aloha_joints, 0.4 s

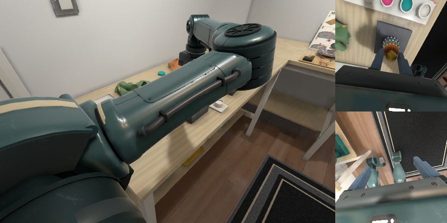R joints 90 42 -81 129 -84 97 -93, 329 -125 120, 0 0 -100, 0 -100 0, 110. L joints 104 -15 102 72 75 86 128, 534 405 133, 0 1 -100, 6 -100 -1, 35. Torso joints 312. Base. Head 47 39. Camera 88 63 451, 53 57 -63, 73 -68 0
[1.807, -0.260, 1.773, 1.254, 1.305, 1.507, 2.241, 0.32, 1.572, 0.731, -1.415, 2.244, -1.472, 1.692, -1.622, 1.00, 0.312, 0.000, 0.000, 0.000, 0.823, 0.682]

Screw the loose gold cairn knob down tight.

[1.831, -0.258, 1.811, 1.262, 1.277, 1.483, 1.539, 0.02, 1.572, 0.731, -1.415, 2.244, -1.471, 1.692, -1.622, 1.00, 0.312, 0.000, 0.000, 0.000, 0.821, 0.681]
